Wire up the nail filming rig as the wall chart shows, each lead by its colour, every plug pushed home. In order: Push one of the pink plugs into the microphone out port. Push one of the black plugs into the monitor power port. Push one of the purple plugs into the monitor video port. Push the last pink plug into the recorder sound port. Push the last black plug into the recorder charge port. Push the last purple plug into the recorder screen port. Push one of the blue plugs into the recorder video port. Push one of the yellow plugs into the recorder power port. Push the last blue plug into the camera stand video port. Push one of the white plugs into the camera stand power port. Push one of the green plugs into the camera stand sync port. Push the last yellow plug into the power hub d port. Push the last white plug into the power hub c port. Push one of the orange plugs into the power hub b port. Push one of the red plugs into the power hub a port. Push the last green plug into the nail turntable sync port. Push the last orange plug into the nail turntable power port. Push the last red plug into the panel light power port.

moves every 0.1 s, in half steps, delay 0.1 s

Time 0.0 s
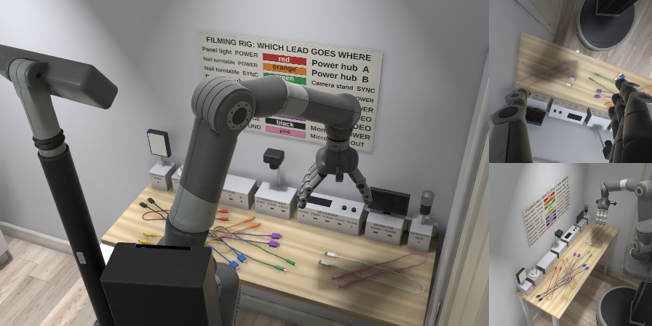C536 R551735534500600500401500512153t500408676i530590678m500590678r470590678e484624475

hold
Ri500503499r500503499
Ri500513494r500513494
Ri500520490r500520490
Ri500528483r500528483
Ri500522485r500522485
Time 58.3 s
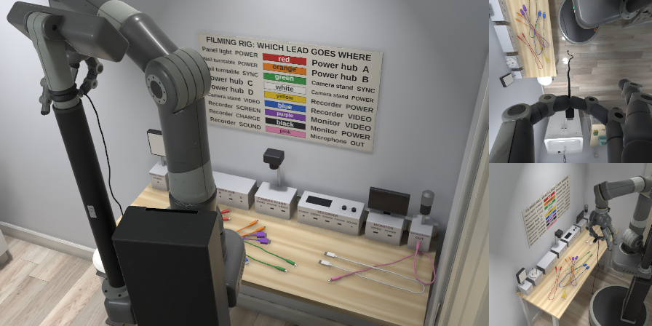C536 R389648541490600501454496411000t500487658i530594676m500508661r470594677e464608474

hold
hold
hold
hold
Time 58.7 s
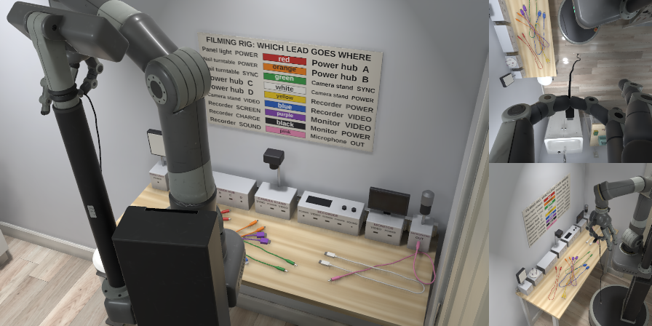C536 R389648541490600501454496411000t500487658i530594676m500508661r470594677e464608474

hold
hold
hold
hold
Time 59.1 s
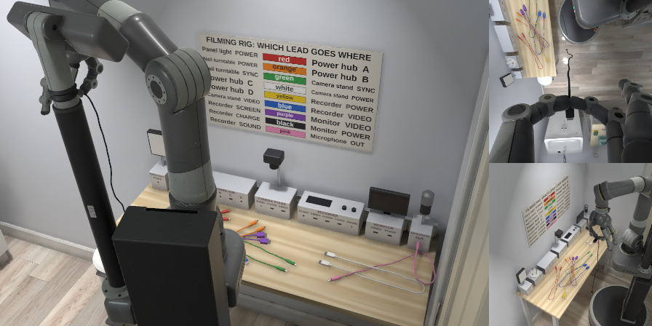C536 R389648541490600501454496411000t500487658i530594676m500508661r470594677e464608474

hold
hold
hold
hold
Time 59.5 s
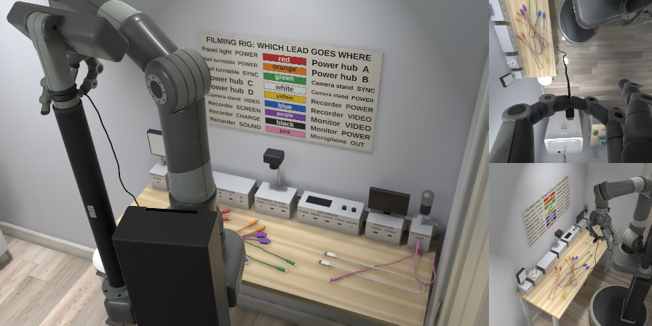C536 R389648541490600501454496411000t500487658i530594676m500508661r470594677e464608474

hold
hold
hold
hold
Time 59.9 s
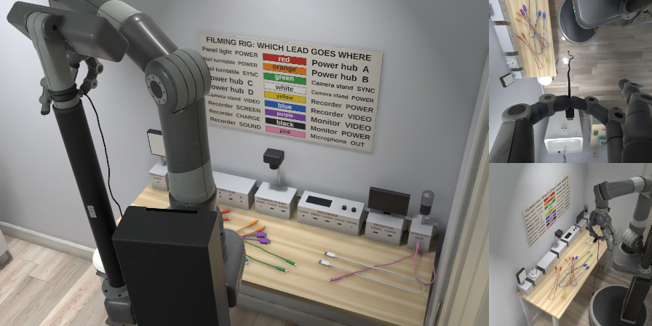C536 R389648541490600501454496411000t500487658i530594676m500508661r470594677e464608474

hold
hold
hold
hold
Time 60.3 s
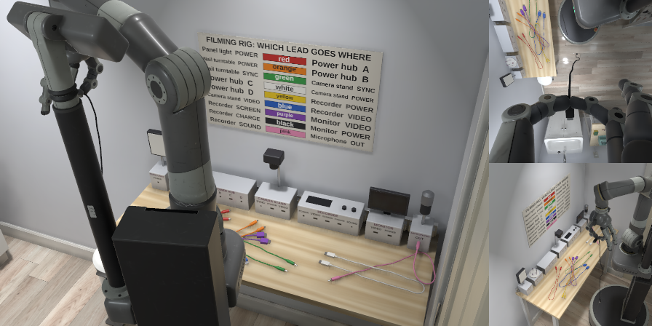C536 R389648541490600501454496411000t500487658i530594676m500508661r470594677e464608474

hold
hold
hold
hold
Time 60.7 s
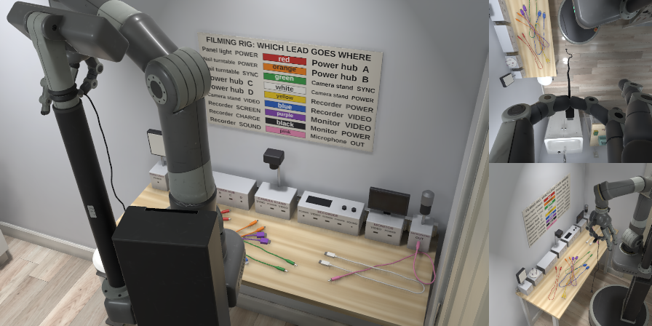C536 R389648541490600501454496411000t500487658i530594676m500508661r470594677e464608474

hold
hold
hold
hold
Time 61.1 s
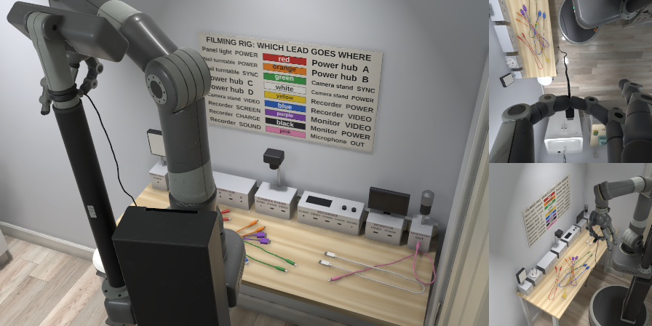C536 R389648541490600501454496411000t500487658i530594676m500508661r470594677e464608474

hold
hold
hold
hold
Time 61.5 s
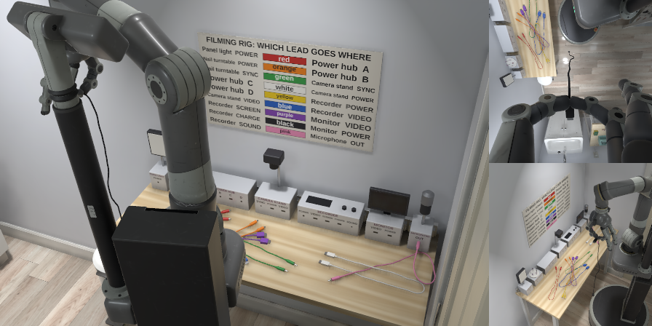C536 R389648541490600501454496411000t500487658i530594676m500508661r470594677e464608474

hold
hold
hold
hold
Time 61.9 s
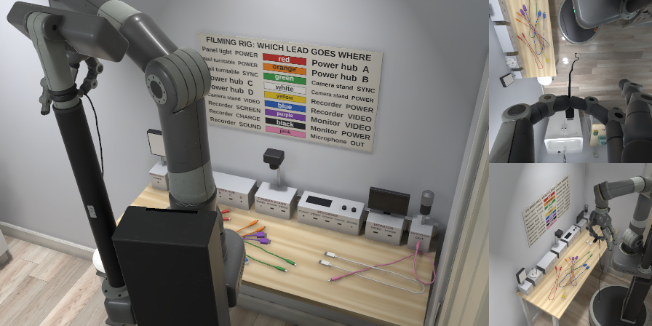C536 R389648541490600501454496411000t500487658i530594676m500508661r470594677e464608474

hold
hold
hold
hold
